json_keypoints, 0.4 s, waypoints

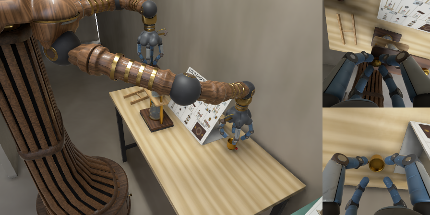R 806 -410 810, 0 0 -100, 59 81 1, 68, tips 0 -44 179, 44 0 179, 0 43 179, -43 0 179. L 523 60 1081, 0 0 -100, 87 -50 0, 27, tips 0 23 178, 24 1 179, 0 -23 178, -22 0 178. Base. Camera 91 -1104 1642, 32 75 -58, 92 -39 0
{"right": {"points": [805.7, -410.8, 930.2, 780.4, -445.7, 809.9, 831.9, -374.9, 810.4], "thumb": [0.0, -43.8, 179.0], "index": [43.8, -0.2, 179.4], "middle": [-0.1, 43.4, 179.1], "ring": [-43.3, 0.4, 178.9]}, "left": {"points": [523.8, 60.3, 1200.9, 543.8, 48.3, 1080.8, 502.8, 71.7, 1080.9], "thumb": [0.0, 23.5, 178.5], "index": [23.8, 0.6, 179.0], "middle": [0.4, -23.3, 178.4], "ring": [-22.0, 0.1, 177.8]}, "base": [0.0, 0.0, 0.000]}

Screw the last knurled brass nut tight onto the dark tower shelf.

{"right": {"points": [805.7, -410.3, 929.6, 780.2, -445.2, 809.4, 831.7, -374.4, 809.8], "thumb": [0.0, -43.9, 179.1], "index": [43.9, -0.2, 179.4], "middle": [-0.2, 43.4, 179.2], "ring": [-43.4, 0.3, 178.8]}, "left": {"points": [524.0, 60.6, 1199.6, 551.1, 67.6, 1079.5, 496.4, 52.9, 1079.7], "thumb": [0.0, 28.2, 178.4], "index": [28.8, -0.4, 178.9], "middle": [0.4, -27.4, 178.4], "ring": [-28.0, 0.1, 178.8]}}
